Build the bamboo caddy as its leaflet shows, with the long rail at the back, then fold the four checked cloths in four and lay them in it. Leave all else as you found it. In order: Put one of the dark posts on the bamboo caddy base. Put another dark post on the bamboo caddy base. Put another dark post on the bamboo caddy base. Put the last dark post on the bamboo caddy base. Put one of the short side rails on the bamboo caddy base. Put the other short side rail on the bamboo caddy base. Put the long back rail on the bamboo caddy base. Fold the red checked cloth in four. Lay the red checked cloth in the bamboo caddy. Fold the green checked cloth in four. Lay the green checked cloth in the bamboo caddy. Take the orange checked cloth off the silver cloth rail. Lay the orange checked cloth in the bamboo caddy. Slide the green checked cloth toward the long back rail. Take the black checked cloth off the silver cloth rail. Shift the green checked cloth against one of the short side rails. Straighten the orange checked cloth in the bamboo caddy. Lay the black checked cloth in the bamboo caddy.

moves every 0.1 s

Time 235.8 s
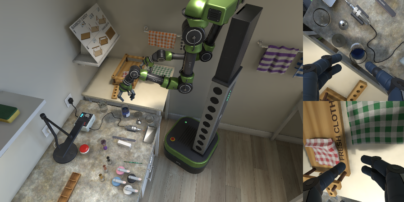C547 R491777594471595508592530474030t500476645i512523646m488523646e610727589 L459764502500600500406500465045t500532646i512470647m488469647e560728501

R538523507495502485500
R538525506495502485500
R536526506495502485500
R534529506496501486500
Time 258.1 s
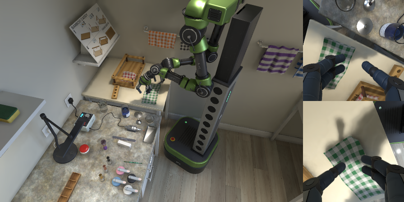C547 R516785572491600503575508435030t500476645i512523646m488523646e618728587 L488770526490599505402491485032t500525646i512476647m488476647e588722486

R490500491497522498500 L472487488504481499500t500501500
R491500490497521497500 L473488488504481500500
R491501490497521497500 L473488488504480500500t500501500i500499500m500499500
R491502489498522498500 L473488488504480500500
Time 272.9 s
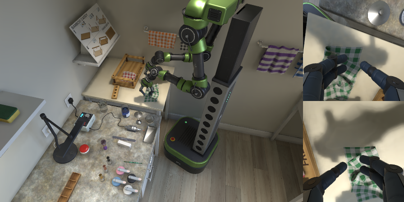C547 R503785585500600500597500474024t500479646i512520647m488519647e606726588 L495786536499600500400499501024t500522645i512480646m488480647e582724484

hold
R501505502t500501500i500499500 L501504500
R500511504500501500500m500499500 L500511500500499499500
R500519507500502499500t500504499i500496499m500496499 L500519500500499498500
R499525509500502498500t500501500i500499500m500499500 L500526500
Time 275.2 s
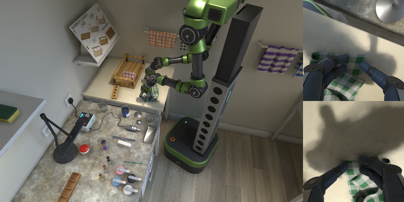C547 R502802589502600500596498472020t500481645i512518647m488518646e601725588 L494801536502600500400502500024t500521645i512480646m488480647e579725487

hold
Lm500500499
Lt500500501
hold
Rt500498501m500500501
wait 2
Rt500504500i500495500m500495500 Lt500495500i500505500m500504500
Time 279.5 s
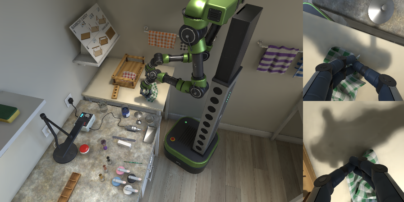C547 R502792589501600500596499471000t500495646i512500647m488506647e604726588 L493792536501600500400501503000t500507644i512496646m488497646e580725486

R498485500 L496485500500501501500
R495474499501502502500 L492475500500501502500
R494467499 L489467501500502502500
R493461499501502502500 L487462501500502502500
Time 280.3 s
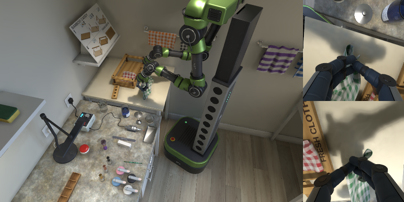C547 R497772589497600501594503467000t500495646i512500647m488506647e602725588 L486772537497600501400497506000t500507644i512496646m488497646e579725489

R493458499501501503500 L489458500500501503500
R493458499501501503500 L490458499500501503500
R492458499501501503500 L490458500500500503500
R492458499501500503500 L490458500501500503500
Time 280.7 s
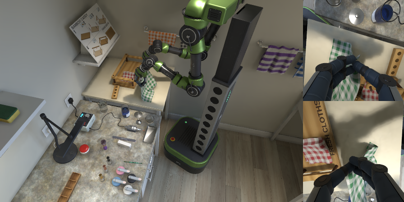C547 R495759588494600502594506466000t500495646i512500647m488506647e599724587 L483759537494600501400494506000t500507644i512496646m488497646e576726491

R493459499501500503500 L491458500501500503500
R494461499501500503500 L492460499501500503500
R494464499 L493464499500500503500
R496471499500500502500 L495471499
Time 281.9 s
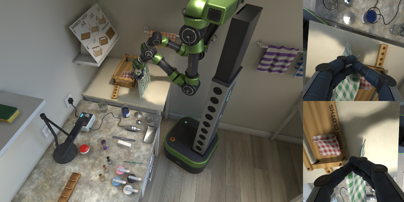C547 R491743588490599503594510466000t500495646i512500647m488506647e593722587 L478743537489599502401489506000t500507644i512496646m488497646e569728495

hold
hold
hold
hold
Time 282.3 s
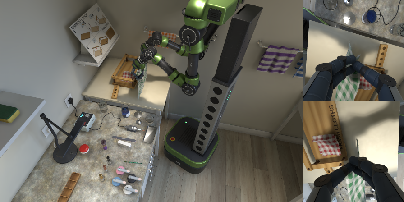C547 R491743588490599503594510466000t500495646i512500647m488506647e593722587 L478743537489599502401489506000t500507644i512496646m488497646e569728495

hold
hold
hold
hold
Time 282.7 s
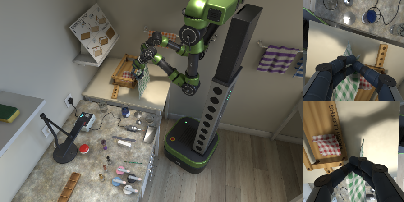C547 R491743588490599503594510466000t500495646i512500647m488506647e593722587 L478743537489599502401489506000t500507644i512496646m488497646e569728495

hold
hold
hold
hold
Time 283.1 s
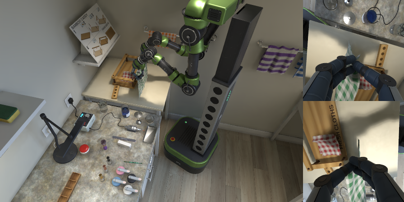C547 R491743588490599503594510466000t500495646i512500647m488506647e593722587 L478743537489599502401489506000t500507644i512496646m488497646e569728495

hold
hold
hold
hold
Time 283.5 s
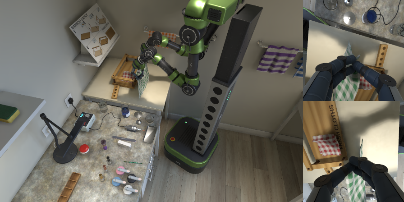C547 R491743588490599503594510466000t500495646i512500647m488506647e593722587 L478743537489599502401489506000t500507644i512496646m488497646e569728495

hold
hold
hold
hold
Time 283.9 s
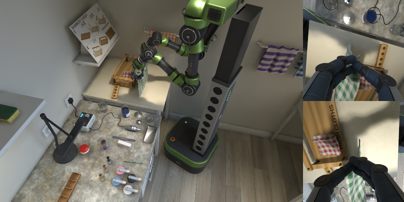C547 R491743588490599503594510466000t500495646i512500647m488506647e593722587 L478743537489599502401489506000t500507644i512496646m488497646e569728495

hold
hold
hold
hold
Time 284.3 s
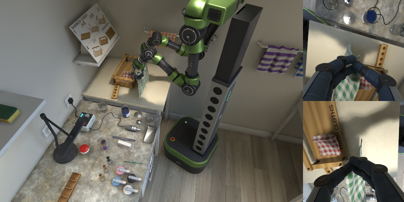C547 R491743588490599503594510466000t500495646i512500647m488506647e593722587 L478743537489599502401489506000t500507644i512496646m488497646e569728495

hold
hold
hold
hold
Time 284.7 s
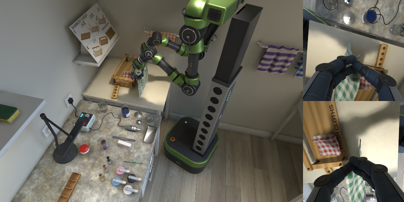C547 R491743588490599503594510466000t500495646i512500647m488506647e593722587 L478743537489599502401489506000t500507644i512496646m488497646e569728495

hold
hold
hold
hold
hold
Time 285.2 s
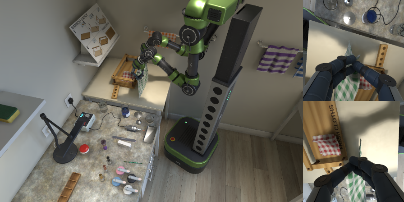C547 R491743588490599503594510466000t500495646i512500647m488506647e593722587 L478743537489599502401489506000t500507644i512496646m488497646e569728495

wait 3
R503503500 L503503499
R505508499 L505508498501500500500
R510513498 L510513497
R515516497 L514516496501500499500
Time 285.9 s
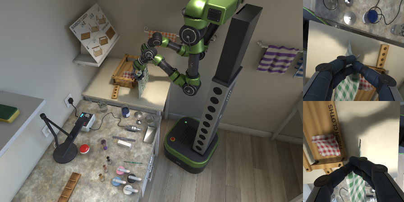C547 R492745588490599503594510466000t500495646i512500647m488506647e594723587 L479745536490599503401489506000t500507644i512496646m488497646e571727494

R520517496500500499500 L519517495500500498500
R522516495 L522516495
R523516494499500498500 L523516495499500498500
R523516494 L523515495
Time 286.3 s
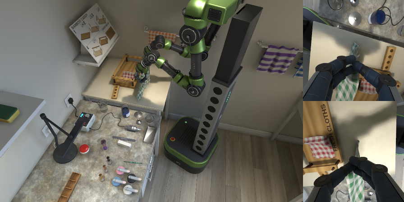C547 R498750586491600503594509466000t500495646i512500647m488506647e601725587 L485750535491600503401491506000t500507644i512496646m488497646e577726490

R523516494499500498500 L522516494499500498500
R522517494499500498500 L522517494500500498500
R521517495499500498500 L522517495500500497500
R521519495500500497500 L521518495
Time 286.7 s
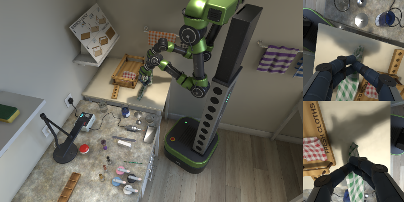C547 R504756584493600501594507466000t500495646i512500647m488506647e607726587 L492756533494600502400493506000t500507644i512496646m488497646e583724486

R520519495500500497500 L521519495499500497500
R520520495 L520519495
R520519495499500498500 L520520494499500498500
R520520495499500498500 L520519495500500498500
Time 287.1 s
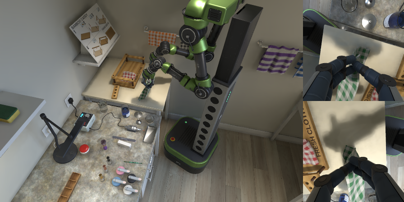C547 R510762583496600501594504466000t500495646i512500647m488506647e612727587 L498762531496600501400496506000t500507644i512496646m488497646e588722482

R520519495499500497500 L520520495500500497500
R520520495499500497500 L520520495499500497500
R519521496499500497500 L519521495499500497500
R518521496499500497500 L518521495499500497500
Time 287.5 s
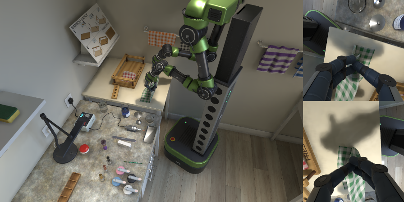C547 R516768581499600500594501466000t500495646i512500647m488506647e617728588 L504768530499600500400499506000t500507644i512496646m488497646e591720478

R516520496499500497500 L516520496499500497500
R514518496 L514518496
R512515497500500498500 L512514497499500498500
R510511498500500498500 L510511497500500498500
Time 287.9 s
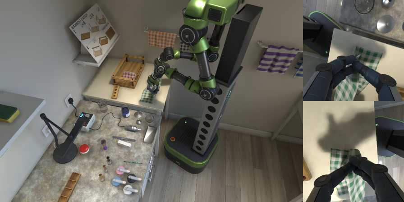C547 R521774580502600499594498466000t500495646i512500647m488506647e621728588 L508774529502600499400502506000t500507644i512496646m488497646e593718475

R506507498
R504504499 L504504499
L502501500
hold
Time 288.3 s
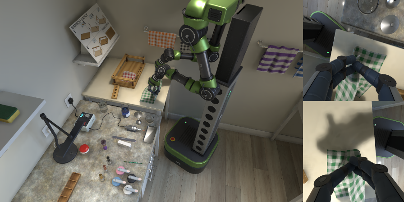C547 R522776580503600500594497466000t500495646i512500647m488506647e622728589 L510776528503600500400503507000t500507644i512496646m488497646e594718475

hold
R501499500
R500498500 L500499500
R498495501 L498495501
R494491501 L494491502
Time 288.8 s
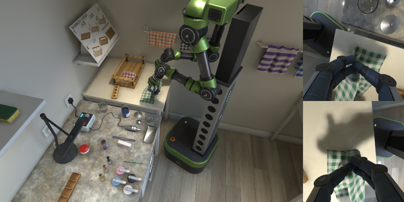C547 R522776580503600500594497466000t500495646i512500647m488506647e622728589 L509776528503600500400503507000t500507644i512496646m488497646e593718475

R490485503 L490485503
R486480504 L486480504
R484476504 L484477504499500500500
R484475504 L483475505
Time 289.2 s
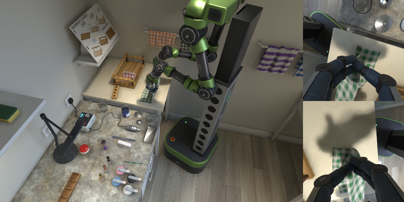C547 R518770581503600500594497466000t500495646i512500647m488506647e618728588 L505769530503600499400503506000t500507644i512496646m488497646e591720478

R483474504 L483474505
R484474505 L483474505
R484473505 L484474504
R485473504 L485474504
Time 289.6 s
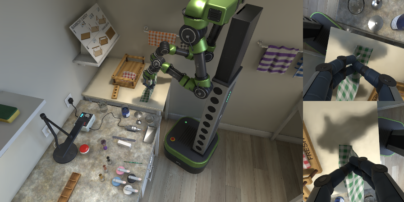C547 R512762583503600499594497466000t500495646i512500647m488506647e611727587 L499762531503600499400504506000t500507644i512496646m488497646e586722483

R485475504 L486475504
R487478503 L487477504
R490482503 L490481503
R493485502 L493486502
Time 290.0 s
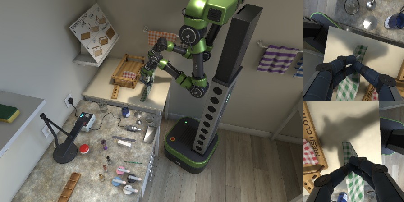C547 R508755584503600499594497466000t500495646i512500647m488506647e605726587 L495755532503600499400503506000t500507644i512496646m488497646e581725487

R496490501 L496491501
hold
L500497500
hold
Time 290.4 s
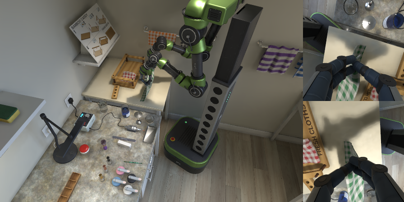C547 R507753584503600500594497466000t500495646i512500647m488506647e603725587 L494753532503600499400504506000t500507644i512496646m488497646e579725489

hold
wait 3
R506501499499500500500 L505501499
R510503498 L510504498
R517507497 L516507497
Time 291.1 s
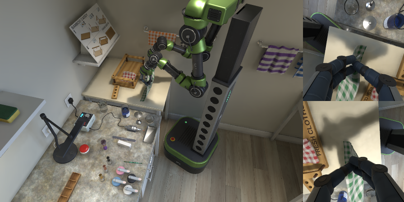C547 R508754584503600499594497466000t500495646i512500647m488506647e604726587 L496754532503600499400504506000t500507644i512496646m488497646e580725488

R522509496 L521510496
R525512496500499500500 L524512495
R525513495 L524514494
R523516495 L522516494
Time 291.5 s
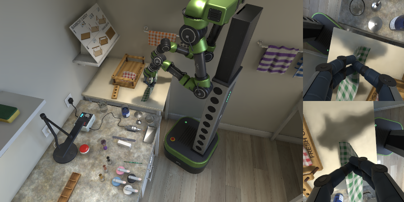C547 R515758582503600499594497467000t500495646i512500647m488506647e611727587 L502758531503600499400503506000t500507644i512496646m488497646e586722483

R522518495 L521519495
R520520495 L520520495
R520521495 L519521495
R519521496 L518521495
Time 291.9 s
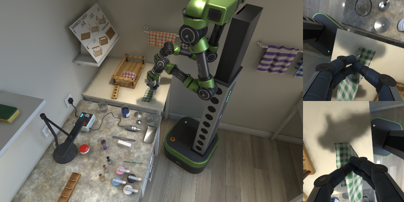C547 R521764581503600499594496467000t500495646i512500647m488506647e618728588 L508764529503600499400503506000t500507644i512496646m488497646e591719477

R519521496 L518521495
R517520496 L516520496
R515519496 L515518496
R512516497 L512515497
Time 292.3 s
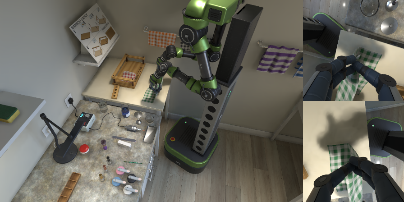C547 R526769580503600499594497467000t500495646i512500647m488506647e624728589 L512770528503600499400503506000t500507644i512496646m488497646e594717472

R509512498 L509512498
R506508499
hold
L502501500
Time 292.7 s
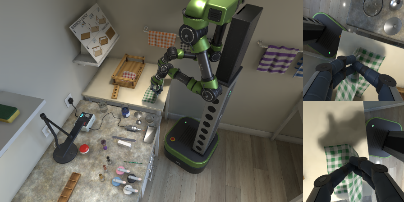C547 R528773579503600499594497467000t500495646i512500647m488506647e627728589 L514773527503600499400503506000t500507644i512496646m488497646e595715470

hold
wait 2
R499502501500500499500 L497501501
R496505502 L493503503
R492509503500501498500 L487506505500500499500
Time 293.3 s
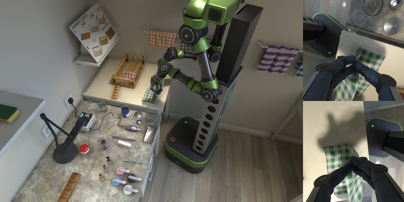C547 R528773579504600499594496467000t500495646i512500647m488506647e626728589 L514773528503600499400503507000t500507644i512496646m488497646e594716470

R489512504500501498500 L483508506500500498500
R487514505499501497500 L480510507499500497500
R486515506499500496500 L479511508499500496500
R486515506499500496500 L479512508499500496500
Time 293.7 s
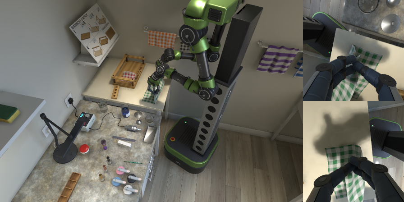C547 R524777581507600498594493466000t500495646i512500647m488506647e622728589 L508776530506600498400506506000t500507644i512496646m488497646e591719477

R487515506499500495500 L479513508499500496500
R487515506499500496500 L480513507499500496500
R487515505499500495500 L481514507499500495500
R487515505499500496500 L482515507499500495500
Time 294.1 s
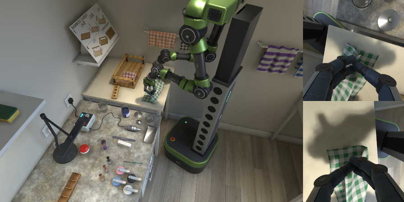C547 R520782582512599497593488466000t500495646i512500647m488506647e615728588 L502780532511599497401511506000t500507644i512496646m488497646e584723484

R487516505499500496500 L482516506499500496500
R488516505499500496500 L483517506499500496500
R488516505499500496500 L483517506499500496500
R489517505498500495500 L484518506499500495500
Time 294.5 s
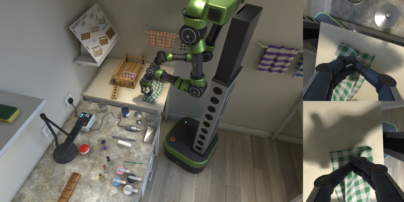C547 R516788584517598496593483467000t500495646i512500647m488506647e609727588 L496786534516599496402516506000t500507644i512496646m488497646e578726490

R489517504498500495500 L486519505499500495500
R490518504498500495500 L487520505498500495500
R491518503499500495500 L488521504498500495500
R493517503499500496500 L490520504498500496500
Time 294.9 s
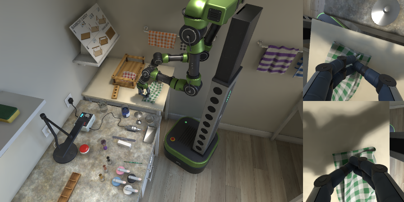C547 R513792585522597494592477467000t500495646i512500647m488506647e602725588 L492791535521598495403521506000t500507644i512496646m488497646e571727494

R495516502499500496500 L492518503499500496500
R497513502 L494515502
R498511501500500498500 L496512501500500498500
hold
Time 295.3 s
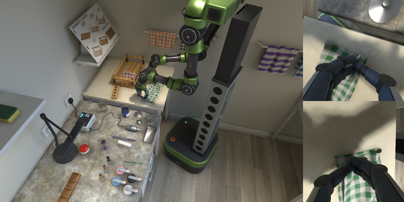C547 R511797586526596493591473467000t500495646i512500647m488506647e597724588 L489797536525597493404526506000t500507644i512496646m488497646e567728497

L500504500
L501501500
hold
hold
R503496499500500501500 L504495499
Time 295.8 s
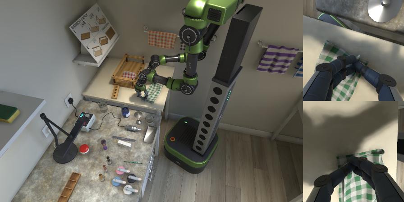C547 R510799586527596493590473467000t500495646i512500647m488506647e596723588 L489799536526596493404526506000t500507644i512496646m488497646e566728497

R505492499500500502500 L507491498500500501500
R508487498500500503500 L511485497500500503500
R510483497501500504500 L514480496501500504500
R512480497501500505500 L517477496501500505500
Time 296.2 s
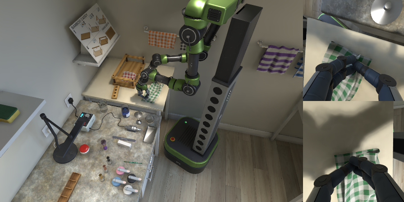C547 R512795585524597494591476467000t500495646i512500647m488506647e600725588 L492794536523597494403524506000t500507644i512496646m488497646e570727495

R513480497501500506500 L518476495501500505500
R513480496501500506500 L519476495501500505500
R514481495501500505500 L519477494501500505500
R515482494501500505500 L521478493502500505500
